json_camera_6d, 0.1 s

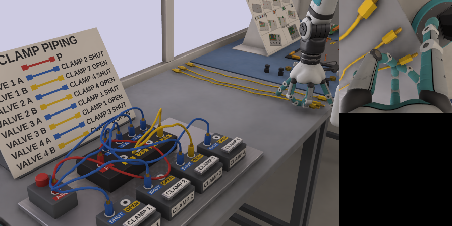R 432 -25 1252, 1 89 45, -64 35 -68, 2, tips 0 -9 133, 95 -31 143, 5 8 132, -6 7 133, -100 -33 139. Base. Camera 558, -1 -89 -45
{"arm": {"position": [0.432, -0.025, 1.252], "rotation": [0.766, 0.281, -0.578, -0.642, 0.353, -0.680], "gripper": 0.002, "thumb": [0.000, -0.009, 0.133], "index": [0.095, -0.031, 0.143], "middle": [0.005, 0.008, 0.132], "ring": [-0.006, 0.007, 0.133], "little": [-0.100, -0.033, 0.139]}, "base": [0.000, 0.000, 0.000]}

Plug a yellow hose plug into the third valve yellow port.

{"arm": {"position": [0.432, -0.033, 1.248], "rotation": [0.766, 0.280, -0.578, -0.642, 0.353, -0.681], "gripper": 0.000, "thumb": [0.000, -0.003, 0.128], "index": [0.099, -0.032, 0.140], "middle": [0.003, 0.003, 0.129], "ring": [-0.002, 0.003, 0.129], "little": [-0.094, -0.031, 0.143]}, "base": [0.000, 0.000, 0.000]}
